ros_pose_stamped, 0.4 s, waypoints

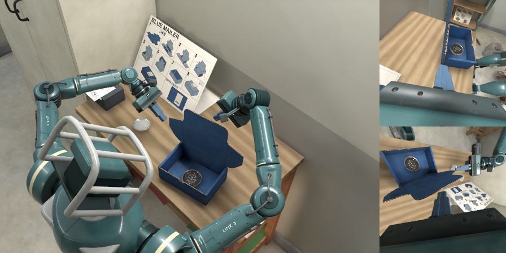R 538 -43 317, -2 62 -78, -4 78 62, 0. L 519 194 164, 2 -77 -64, -100 1 -4, 0. Base. Camera -239 -522 1340, 51 39 -76, 61 -79 0
right_pose: {position: {x: 0.5377, y: -0.0431, z: 0.3170}, orientation: {x: 0.021, y: -0.944, z: -0.328, w: 0.001}}
right_gripper: {position: 0.0000}
left_pose: {position: {x: 0.5192, y: 0.1936, z: 0.1639}, orientation: {x: 0.633, y: -0.649, z: 0.311, w: 0.286}}
left_gripper: {position: 0.0000}
base: {forward: 0.0000, left: 0.0000, turn_left: 0.000}

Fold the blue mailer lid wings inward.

right_pose: {position: {x: 0.5272, y: -0.0438, z: 0.2972}, orientation: {x: 0.021, y: -0.944, z: -0.328, w: 0.001}}
right_gripper: {position: 0.0003}
base: {forward: -0.0001, left: -0.0002, turn_left: 0.000}
